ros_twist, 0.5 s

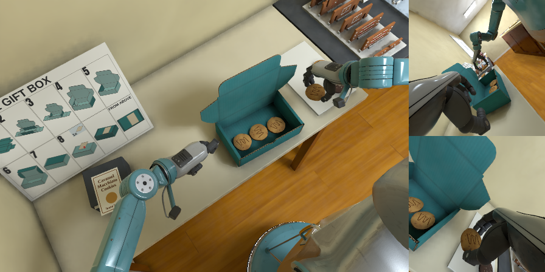R 454 -203 101, 1 0 -100, 100 2 1, 48, tips 15 13 124, 21 77 125, 4 76 125. L 432 176 120, 10 -41 -91, -21 88 -42, 22, tips 17 -21 107, 17 -73 107, 7 -44 74. Base. Camera 161 284 900, 38 -16 -91, -50 -86 -6

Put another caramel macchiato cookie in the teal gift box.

right_twist: {linear: {x: -0.005, y: 0.207, z: -0.017}, angular: {x: -0.01, y: 0.00, z: -0.07}}
right_gripper: {position: 0.034}
right_thumb: {thumb_x: 0.000, thumb_y: 0.000, thumb_z: 0.000}
right_index: {index_x: 0.000, index_y: 0.000, index_z: 0.000}
right_middle: {middle_x: 0.000, middle_y: 0.000, middle_z: 0.000}
left_twist: {linear: {x: 0.000, y: 0.000, z: 0.000}, angular: {x: 0.00, y: 0.00, z: 0.00}}
left_gripper: {position: 0.022}
left_thumb: {thumb_x: 0.000, thumb_y: 0.000, thumb_z: 0.000}
left_index: {index_x: 0.000, index_y: 0.000, index_z: 0.000}
left_middle: {middle_x: 0.000, middle_y: 0.000, middle_z: 0.000}
cmd_vel: {linear: {x: 0.000, y: 0.000}, angular: {z: 0.000}}
